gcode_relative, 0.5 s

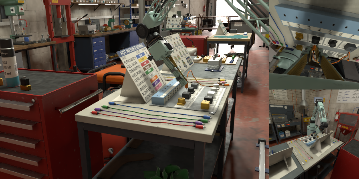R 568 -364 956, -62 8 -78, 0 -100 -9, 14. Base. Camera 231 980 1315, 40 -87 -28, -91 -41 -3

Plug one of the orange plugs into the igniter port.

G91 G1 X-1.1 Y2.1 Z-11.6 A0.2 B1.0 C0.0 S0.0
